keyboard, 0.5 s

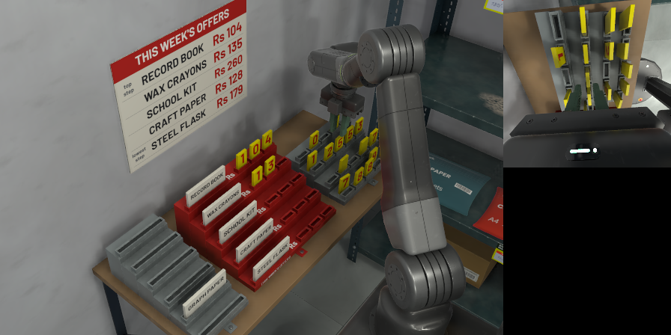R 238 996 1276, 0 100 -1, 77 0 -64, 22. Base. Camera 1129, 0 67 75, 100 0 0

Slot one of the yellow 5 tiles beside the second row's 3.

> d7 f9 w5
